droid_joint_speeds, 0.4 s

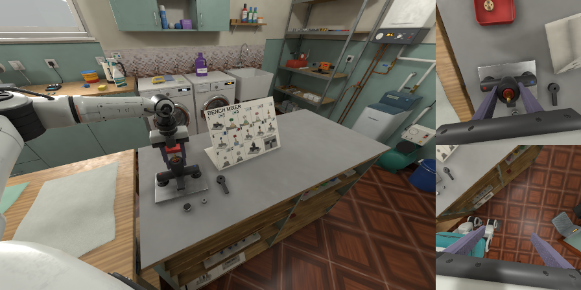R joints 10 132 23 108 -38 102 -150, 290 -332 431, 0 0 -100, 0 -100 0, 128. L joints 102 58 -112 91 -84 79 -108, 489 361 110, 0 0 -100, 66 -75 0, 56. Torso joints 371. Base. Head 22 38. Camera 150 33 553, 73 30 -61, 38 -93 0

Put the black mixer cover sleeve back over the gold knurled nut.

[0.00, 0.00, 0.00, 0.00, 0.00, 0.00, 0.00, 0.00, 0.00, 0.00, 0.00, 0.00, 0.00, 0.00, 0.00, 0.43, 0.000, 0.000, 0.000, 0.000, 0.00, 0.00]
